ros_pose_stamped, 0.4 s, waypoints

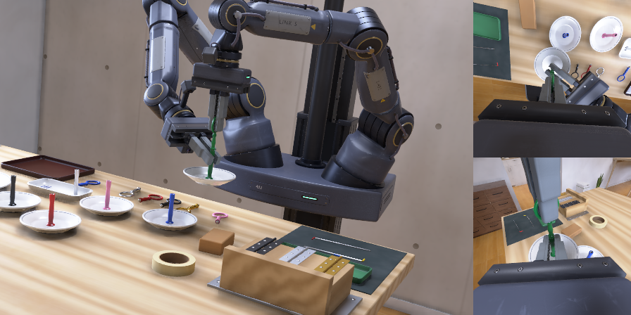R 537 -74 935, 47 80 -37, 86 -50 0, 9. L 535 -74 1004, 0 0 -100, -2 -100 0, 4. Camera 1753 424 1223, -92 -34 -21, -36 92 12
right_pose: {position: {x: 0.5370, y: -0.0737, z: 0.9355}, orientation: {x: -0.719, y: -0.413, z: -0.486, w: 0.277}}
right_gripper: {position: 0.0090}
left_pose: {position: {x: 0.5347, y: -0.0739, z: 1.0044}, orientation: {x: 1.000, y: -0.010, z: 0.002, w: 0.001}}
left_gripper: {position: 0.0039}

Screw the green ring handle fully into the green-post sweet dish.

right_pose: {position: {x: 0.5366, y: -0.0741, z: 0.9359}, orientation: {x: -0.718, y: -0.413, z: -0.486, w: 0.278}}
right_gripper: {position: 0.0001}
left_pose: {position: {x: 0.5348, y: -0.0727, z: 1.0042}, orientation: {x: 0.985, y: -0.174, z: 0.000, w: 0.001}}
left_gripper: {position: 0.0447}
